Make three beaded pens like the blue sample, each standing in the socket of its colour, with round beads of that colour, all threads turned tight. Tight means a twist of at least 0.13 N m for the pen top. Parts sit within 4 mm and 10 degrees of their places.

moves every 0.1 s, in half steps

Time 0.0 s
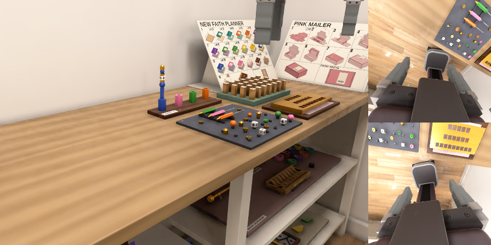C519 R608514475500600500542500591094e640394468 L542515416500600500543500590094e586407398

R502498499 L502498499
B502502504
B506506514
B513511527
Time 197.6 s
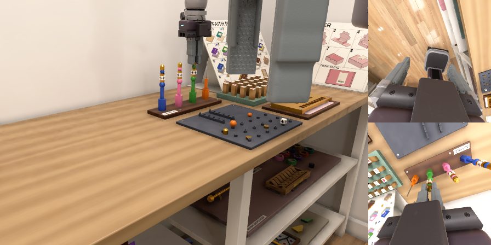C519 R508543514501600499417500444012e547439479 L517515317500600499485501599094e568412326

hold
R501498499501524501500
R501498499501568501496
R503498497500600500500
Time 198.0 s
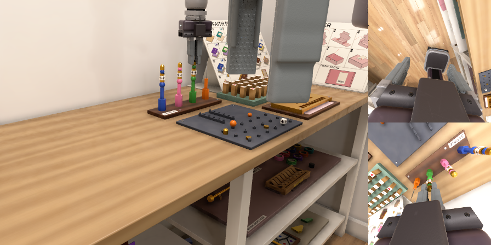C519 R508543513500600500404500474012e547439479 L517515317500600499485501599094e568412326

R501498499500610500500
R501498499501610499500
R504498498501610499500
R504498498500610500500
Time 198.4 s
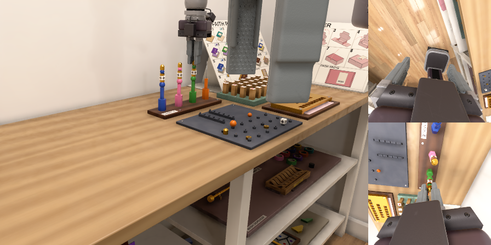C519 R508543514500600500415500553012e547439479 L517515317500600499485501599094e568412326

R504498498500612500500
R503498497501610499500
R503498497501608499500
R503498497500610500500
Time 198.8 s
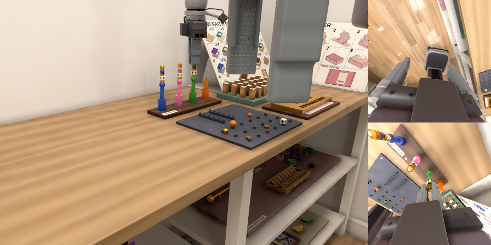C519 R508543513500600500482500598012e547439479 L517515317500600499485501599094e568412326

R503498500500610500500
R503498500499610499500
R503498497500610500500
R503498497501610499500
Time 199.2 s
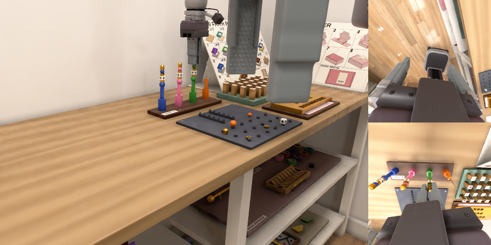C519 R508543513500600500560500580012e547439479 L517515317500600499485501599094e568412326

R503498497501610499500
R501498499500610500500
R504498498500610500500
R504498498500612500500
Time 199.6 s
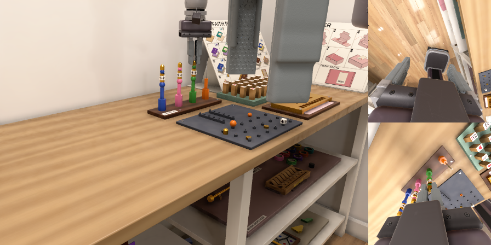C519 R508543513500600499600500509012e547439479 L517515317500600499485501599094e568412326

R504498498501610499500
R501498499501610499500
R501498499501612499500
R503498497500610500500
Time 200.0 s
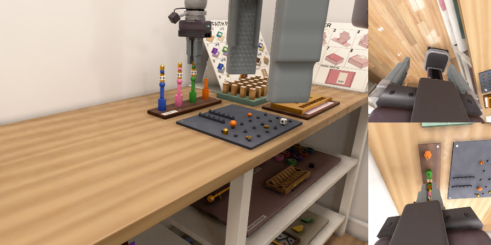C519 R508543513501600499574499433012e547439479 L517515317500600499485501599094e568412326

R503498497501610501500
R504498498501610499500
R503498500501610499500
R501498499500612500500
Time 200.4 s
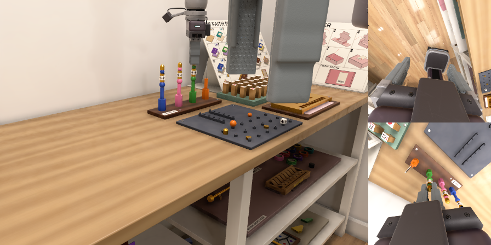C519 R508543514500600500501500400012e547439479 L517515317500600499485501599094e568412326

R501498499500610500500
R501496499501586499500
R501496499501540499500
R501496499501510501500
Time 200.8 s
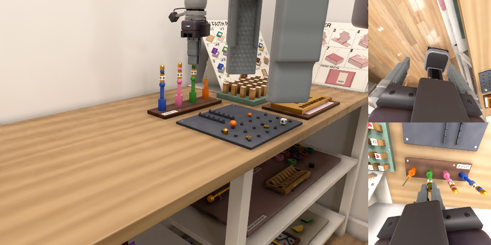C519 R508543513501600499454500411012e547440479 L517515317500600499485501599094e568412326

hold
R504498498500500500500
R503498500500500500510
hold
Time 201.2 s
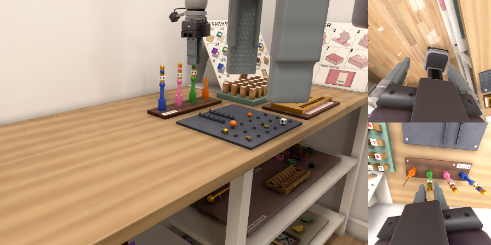C519 R508543514500600499453500412022e547439479 L517515317500600499485501599094e568412326

R503496497
R503496497
R501498499500476500500
R501498499500432500500
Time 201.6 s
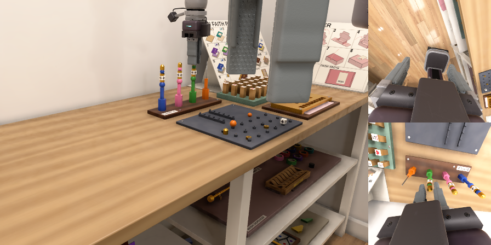C519 R508543514500600500466500406022e547439479 L517515317500600499485501599094e568412326

R503498497500400500500
R503496497499392501500
R501496499499392501500
R503498500500390500500
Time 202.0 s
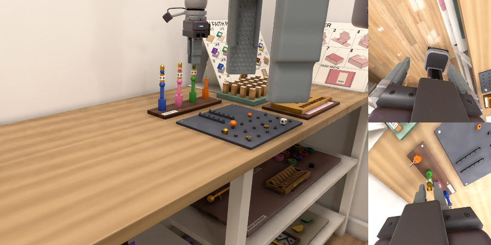C519 R508543514500600500545499411022e547439479 L517515317500600499485501599094e568412326

R504498498500390500500
R501498499499390501500
R501496499499388501500
R501496499499390501500
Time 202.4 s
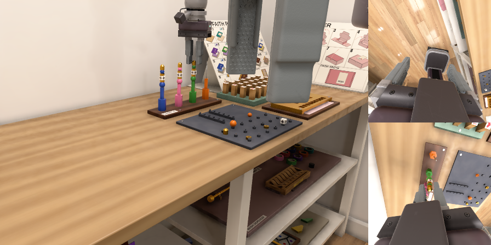C519 R508543513500600500596500473022e547439479 L517515317500600499485501599094e568412326

R503498497500392500500
R504498498500390500500
R501496499500388500500
R501496499499390501500
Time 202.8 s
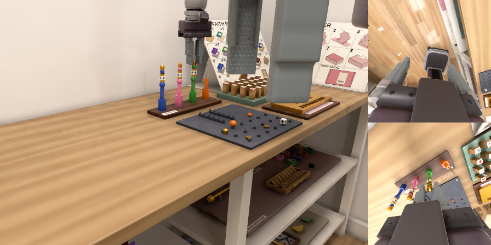C519 R508543513501600500585500553022e547439479 L517515317500600499485501599094e568412326

R501498499499390501500
R504498498500390500500
R504498498500390500500
R501496499500390500500
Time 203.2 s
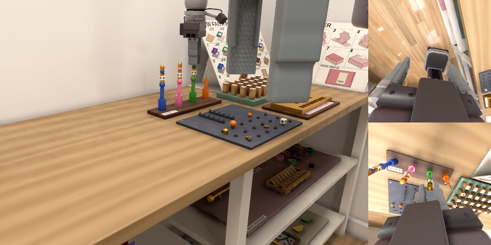C519 R508543514501600500519500598022e547440479 L517515317500600499485501599094e568412326

R501496499500392500500
R503498497499388501500
R503498497499390501500
R503498500500390500500
